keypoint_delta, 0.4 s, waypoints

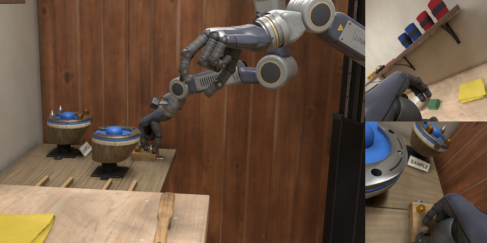R -93 461 1583, 0 100 0, -81 0 58, 10, tips 15 29 125, 15 65 126, 6 44 74, -10 40 66, -21 39 59. L 31 141 898, -48 87 -13, 82 50 29, 36, tips 15 -21 125, 24 -72 125, 6 -72 125, -10 -40 66, -21 -39 59. Base. Camera 501, 0 23 97, 100 -2 0

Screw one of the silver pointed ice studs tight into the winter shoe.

R500500500492501506508501495t500507500i501491499m500500500r500500500l501500501 L500500500496498499503502502t500500500i500500500m500500500r500500499l500500500 B500500500
